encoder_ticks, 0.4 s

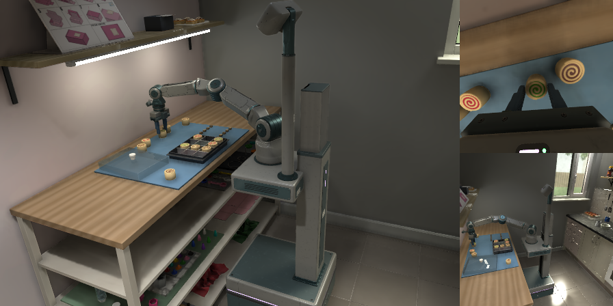R joints -155 -68 -120 49 -54 83 23, 746 -54 50, 0 0 -100, -13 -99 0, 46. Torso joints 487. Base. Camera -559 1552 781, 44 -80 -40, -89 -46 -6
285,1272,679,2610,1437,2995,2314,46,487,0,0,2048

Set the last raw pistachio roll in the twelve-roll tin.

311,1329,705,2656,1456,3024,2328,43,487,0,0,2048
